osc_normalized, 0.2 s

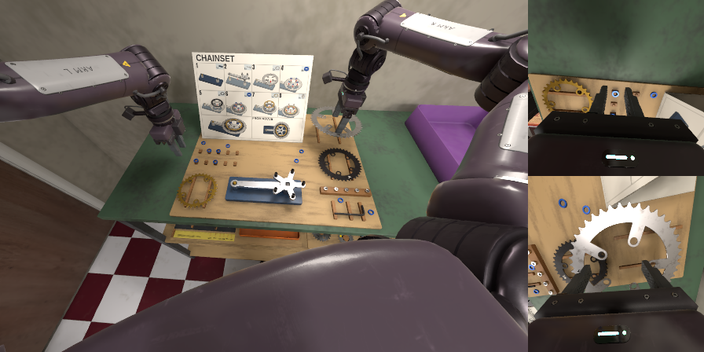R 529 -451 969, 1 5 -100, 89 -47 -1, 91. L 621 109 935, 0 0 -100, 92 -39 0, 30. Base. Camera 124 -27 1387, 53 -19 -83, -33 -94 0

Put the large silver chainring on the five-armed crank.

[-0.217, 0.250, 0.015, -0.016, -0.008, -0.054, -0.73, 0.002, 0.001, -0.002, 0.000, 0.000, 0.000, 0.45, 0.000, 0.000, 0.000]
